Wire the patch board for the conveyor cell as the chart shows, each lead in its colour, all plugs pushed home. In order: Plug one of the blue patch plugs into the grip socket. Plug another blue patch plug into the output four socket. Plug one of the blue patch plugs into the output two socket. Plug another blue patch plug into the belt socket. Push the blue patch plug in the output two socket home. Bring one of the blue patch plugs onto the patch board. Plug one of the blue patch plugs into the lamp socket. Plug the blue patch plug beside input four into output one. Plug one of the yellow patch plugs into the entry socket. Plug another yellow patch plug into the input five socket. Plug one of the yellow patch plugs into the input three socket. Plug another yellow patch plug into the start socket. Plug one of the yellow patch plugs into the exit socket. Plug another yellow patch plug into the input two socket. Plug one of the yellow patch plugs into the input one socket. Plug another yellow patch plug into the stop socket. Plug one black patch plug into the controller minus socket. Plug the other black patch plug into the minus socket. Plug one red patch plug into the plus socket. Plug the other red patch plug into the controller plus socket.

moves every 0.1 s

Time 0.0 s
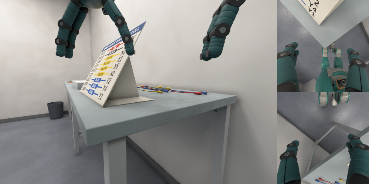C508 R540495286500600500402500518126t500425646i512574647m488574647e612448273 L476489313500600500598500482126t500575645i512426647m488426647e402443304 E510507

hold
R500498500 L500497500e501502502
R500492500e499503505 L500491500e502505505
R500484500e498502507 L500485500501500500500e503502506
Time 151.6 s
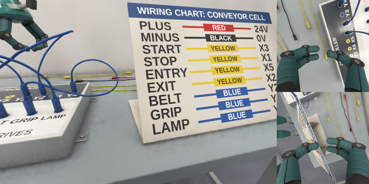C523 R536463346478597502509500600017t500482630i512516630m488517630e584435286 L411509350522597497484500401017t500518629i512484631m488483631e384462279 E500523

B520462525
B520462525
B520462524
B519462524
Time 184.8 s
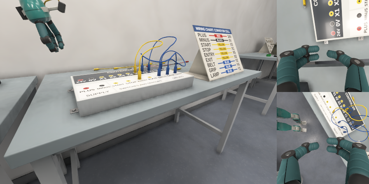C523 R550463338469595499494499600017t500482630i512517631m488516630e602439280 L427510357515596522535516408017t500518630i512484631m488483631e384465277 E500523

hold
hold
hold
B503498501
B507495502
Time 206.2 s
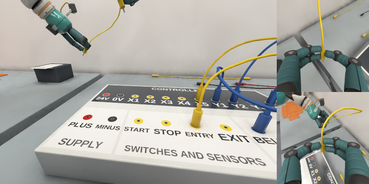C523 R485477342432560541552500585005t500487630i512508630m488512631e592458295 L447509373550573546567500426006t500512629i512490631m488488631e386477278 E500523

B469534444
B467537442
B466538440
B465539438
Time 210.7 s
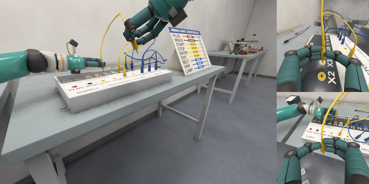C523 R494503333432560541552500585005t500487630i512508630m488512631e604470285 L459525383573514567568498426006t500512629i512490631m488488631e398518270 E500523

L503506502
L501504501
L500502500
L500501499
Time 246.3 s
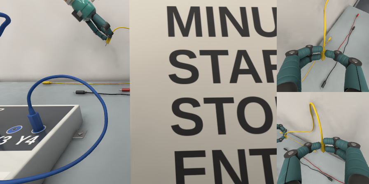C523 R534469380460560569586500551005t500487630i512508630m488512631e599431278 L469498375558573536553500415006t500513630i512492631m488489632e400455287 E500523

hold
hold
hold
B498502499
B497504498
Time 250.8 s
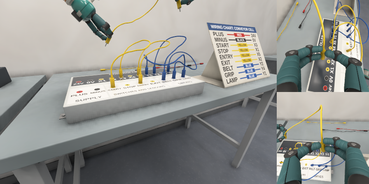C523 R534469380460560569586500551005t500487630i512508630m488512631e600431280 L469498375558573536553500415006t500513630i512492631m488489632e401455288 E500523

B477531487
B477530487
B478528488
B480526489
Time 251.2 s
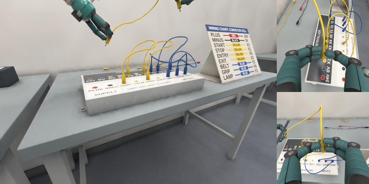C523 R534469380460560569586500551005t500487630i512508630m488512631e600431280 L469498375558573536553500415006t500513630i512492631m488489632e401455288 E500523

B482525489
B483523490
B484521491
B485519492
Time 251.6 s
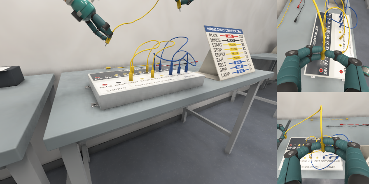C523 R534469380460560569586500551005t500487630i512508630m488512631e600431279 L469498375558573536553500415006t500513630i512492631m488489632e401455288 E500523

B486518492
B488516493
B489514494
B491512495
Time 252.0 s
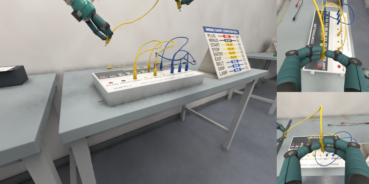C523 R534469380460560569586500551005t500487630i512508630m488512631e600431279 L469498375558573536553500415006t500513630i512492631m488489632e400455288 E500523

B493509496
B494507497
B495506497
B497504498
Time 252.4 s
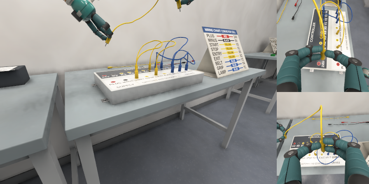C523 R534469380460560569586500551005t500487630i512508630m488512631e599431278 L469498375558573536553500415006t500513630i512492631m488489632e400455287 E500523

hold
hold
hold
hold
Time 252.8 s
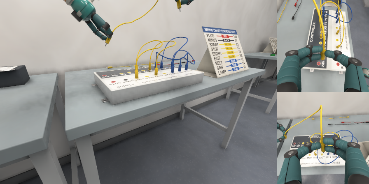C523 R534469380460560569586500551005t500487630i512508630m488512631e599431278 L469498375558573536553500415006t500513630i512492631m488489632e399455287 E500523

hold
hold
hold
hold
hold
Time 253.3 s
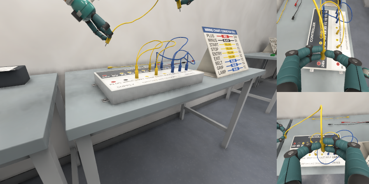C523 R534469380460560569586500551005t500487630i512508630m488512631e599431278 L469498375558573536553500415006t500513630i512492631m488489632e400455287 E500523

R510509496502500501500 L501487500501497498500
R522519491504500502500 L501474501502494497500
R531527488505500503500 L502465500503492496500
R534529486506500504500 L503462500504492496500
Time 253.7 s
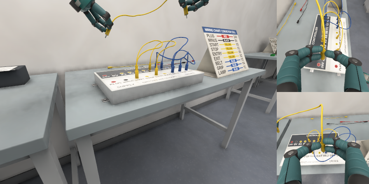C523 R542476377458556572586500551005t500487630i512508630m488512631e607435273 L470488375558570543560500420006t500513630i512492631m488489632e398451285 E500523

R534532486507500505500 L502459501504492495500e496478491
R532531487507500504500 L502458502504492495500
R523530487506500504500 L502461501504493496500
R512529487505500504500 L502465501503494496500
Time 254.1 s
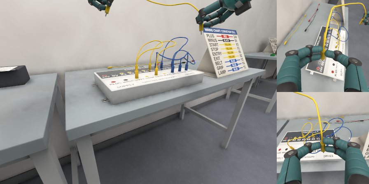C523 R555490371455545577586500550005t500487630i512508630m488512631e619443265 L471470376556563554569500427006t500513630i512492631m488489632e397442282 E500523

R500527488505500503500 L502471502503495496500
R491524489505501503500 L503478503503496497500
R486522490504501503500 L503482503503497497500
R482525490505500503500 L506488505504497497500
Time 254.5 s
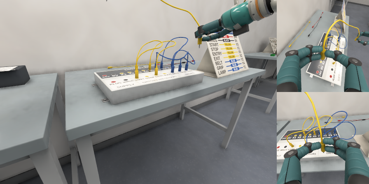C523 R552500366454538580587501550005t500487630i512508630m488512631e625459263 L472459377556557560573500432006t500513630i512492631m488489632e397438280 E500523

R477529487506500503500 L510501509504498497500
R476533487506500503500 L515513513504499496500
R479532490505501503500 L515522514504499496500
R484530495504501503500e493552497 L512528512504500496500e505513508
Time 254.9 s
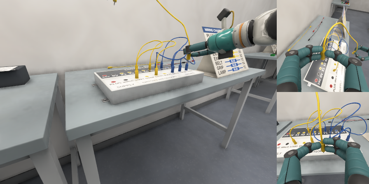C523 R542514360452530583587501550005t500487630i512508630m488512631e624481263 L477463382557550565575500434006t500513630i512492631m488489632e400441283 E500523

R490525501e491544498 L510534509505502496500e502517507
R493520507e490531501 L507537506505503495500
R492512512e488520507 L504541504505504495500
R490505516e487514510 L502541503505505495500
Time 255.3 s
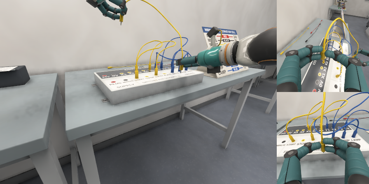C523 R538522363452527583587501550005t500487630i512508630m488512631e620496264 L481479385563542565572500431006t500513630i512492631m488489632e399452286 E500523

R489502518e485511513 L501544502504506496500
R489500519e485509514 L500543502505507495500
R489499519e484507514 L500543502505508495500
R488500519 L499543503504509495500
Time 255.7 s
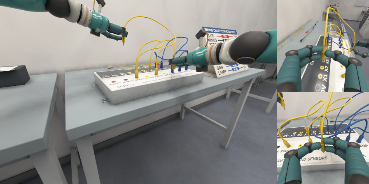C523 R534523371452528583587501550005t500487630i512508630m488512631e613500270 L482499386573533560564500423006t500513630i512492631m488489632e398476288 E500523

R488499520 L501540504504508495500
R490501518 L502540504504507496500
R492497516 L505533504503506497500
R493496512 L507527504502504498500
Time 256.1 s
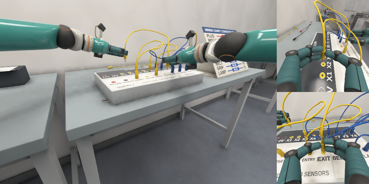C523 R529523379452527583587501550005t500487630i512508630m488512631e607500276 L483516387581526553555500416006t500513630i512492631m488489632e407498287 E500523

R495496508 L508520505
R497497505 L506514504
L504506502
L502501500500500500500
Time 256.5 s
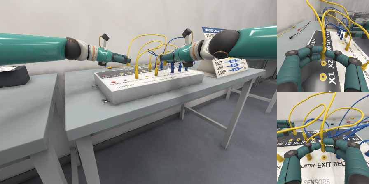C523 R527521382452527583587501550005t500487630i512508630m488512631e605499278 L486522389582524552553500415006t500513630i512492631m488489632e413502287 E500523

L500499500
hold
hold
hold
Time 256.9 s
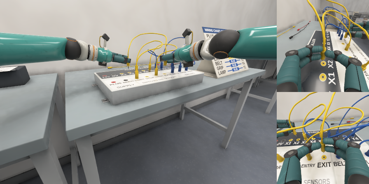C523 R527521382452527583587501550005t500487630i512508630m488512631e605499278 L486522389582524552553500415006t500513630i512492631m488489632e413502288 E500523

R501499500 L500499501
hold
L501499501
hold
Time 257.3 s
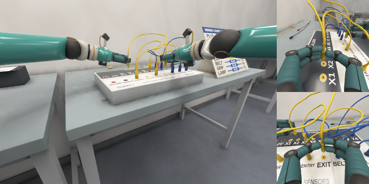C523 R528521382452527583587501550005t500487630i512508630m488512631e605499278 L486522389582524552553500415006t500513630i512492631m488489632e414502288 E500523

hold
R500505499 L500506498500500499500
R501510499 L501511496499500499500
R501512498 L502513498499500499500
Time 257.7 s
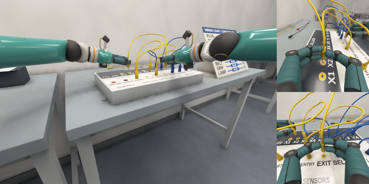C523 R528523382452527583587501550005t500487630i512508630m488512631e605500277 L487524388582524551553499415006t500513630i512492631m488489632e414504287 E500523

R500511498 L504509501
R499511501 L503507501
R498508503 L501503500
R498506502 L500503500
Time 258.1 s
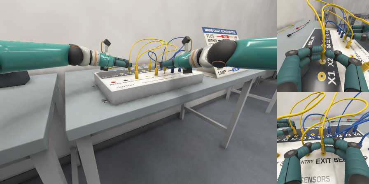C523 R527528382452527583587501550005t500487630i512508630m488512631e603504277 L488527389583523551553499415006t500513630i512492631m488489632e416505287 E500523

R499505501 L500504500
hold
R500505501499500499500
R500505501 Lt500480485i500515490m500520488
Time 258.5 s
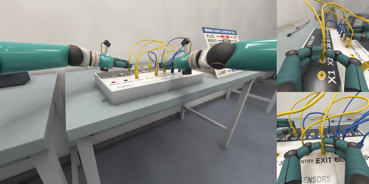C523 R527528382452528583587501550005t500487630i512508630m488512631e603504277 L487527389582523551553499415006t500513630i512492631m488489632e416505287 E500523

hold
hold
R500503500 L500502500
R500505500 L500504500
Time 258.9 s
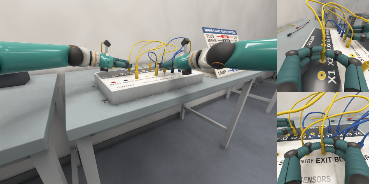C523 R527529382452528583587500550005t500487630i512508630m488512631e603504277 L487527389582523551553499415006t500513630i512492631m488489632e416505287 E500523

R501507500 L500507500
R501509500 L500509500
R500509500 L500510501
R500510500 L500510501
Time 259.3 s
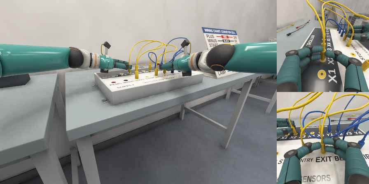C523 R527530382452527583587500550005t500487630i512508630m488512631e603505277 L487529389583523551553499415006t500513630i512492631m488489632e418506287 E500523

R500512501 L500512500
R500514501 L500514500
R501515500 L500514501
hold
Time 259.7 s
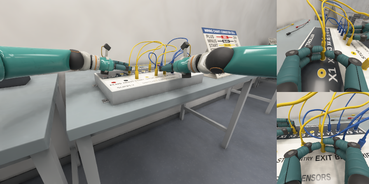C523 R528531382452527583587500550005t500487630i512508630m488512631e602507277 L487530389583522551553499415006t500513630i512492631m488489632e419507287 E500523

L500510501
R500510501
hold
Ri500485490 Li500515490m500519488
R500507500t500518487i500487492m500484491 L500506501t500482487i500513491m500517489
R501501500t500508493i500496496m500493495e504495501 L500501500t500491494i500504496m500508495
R501499500t500498498i500506500m500502499e504494501 L500498500t500501498i500494499m500498498
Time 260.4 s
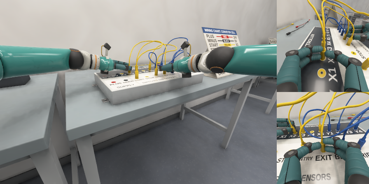C523 R528531382452528583587501550005t500487630i512508630m488512631e603505277 L487530389583523551553499415006t500513630i512492631m488489632e417507287 E500523

R500498500t500495499i500509500m500505499e502497500 Lt500505499i500492500m500495499
Rt500494500i500509501m500505499e501498500 L499497500t500506500i500491501m500494499
R501498499m500504500 Lt500505500i500494501m500495500
Rt500498500i500502500 Lt500502500i500498500m500498500e498496501
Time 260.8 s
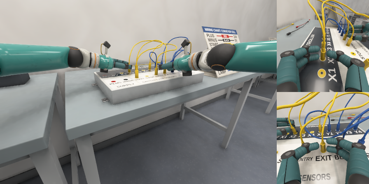C523 R528530381452528583587500550017t500482629i512516630m488516630e604504277 L487529388582524551553499415017t500518629i512484631m488483631e416506287 E500523

R501501498 L499500499t500499500
R502501495t500501500 L495500497t500499500
R505500492 L491500495
R507497487 L487498492
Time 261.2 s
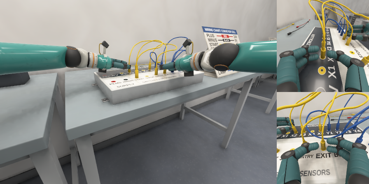C523 R529529379452528583587500550017t500482629i512517630m488517630e605504275 L485528387582523552553499415017t500518629i512483630m488483631e413506286 E500523

R510495483 L484495489
R512487479 L480488487
R514475476 L478477486
R510466475499499500500e525469488 L476470488500499500500
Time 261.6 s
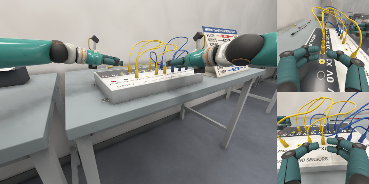C523 R534523370452528583587500550017t500483629i512517630m488517630e614501269 L477522382582524552554499416017t500518629i512483630m488483631e401503281 E500523

R503462476497496498500 L476469493501496501500
R491461478495491496500 L474477505502491502500
R480464479491487494500 L472488517502486502500
R474465481490485492500 L471495524503486502500
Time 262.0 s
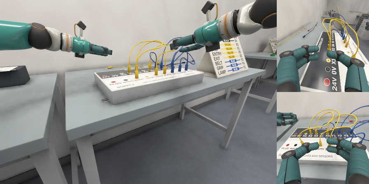C523 R531506360445537575580500559017t500483629i512517630m488517630e620478269 L465512384574524563564502424017t500518629i512483630m488483631e391496278 E500523

R473467482490485491500 L472499525503489503500
R475469483490485491500 L474502521502492505500e501490505
R479469483491485490500e487471510 L478500513499496508500
R486470482491484489500e490485508 L481499503496499512500
